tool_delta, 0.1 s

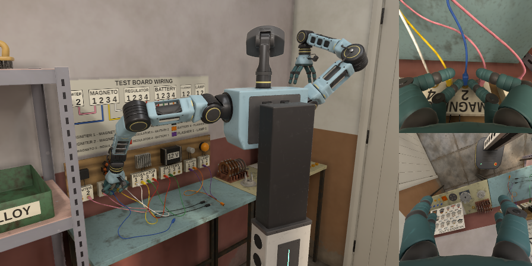R 541 67 1529, 0 100 0, -93 0 -38, 112, tips 19 -66 131, 19 66 131, -19 66 131, -19 -66 131. L -414 570 1270, -23 94 26, -75 0 -66, 29, tips 19 23 109, 19 -23 109, -19 -11 133, -19 11 133. Base. Camera 692, 0 22 98, 100 1 0

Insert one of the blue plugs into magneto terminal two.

R499500500500500500500 L498500501500500500501t500501500i500499500m500490500r500510500 B500500500
